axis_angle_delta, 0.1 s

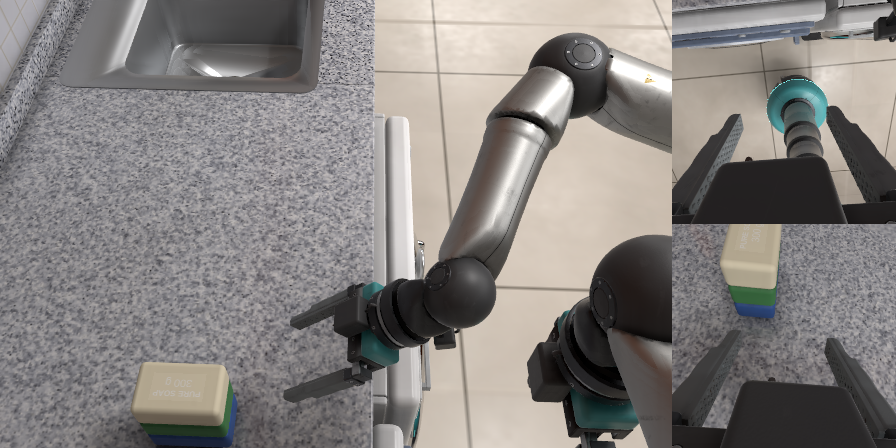R 570 -75 1010, 71 0 -71, 0 -100 1, 80. L 339 48 1152, 0 0 -100, 0 -100 0, 80. Camera 514 238 1697, 2 -59 -80, -100 -4 0

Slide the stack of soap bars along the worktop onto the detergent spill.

right position: 2.2 2.8 -0.8; rotation: -0.04 -1.00 0.00 6.5
left position: 0.0 0.0 0.0
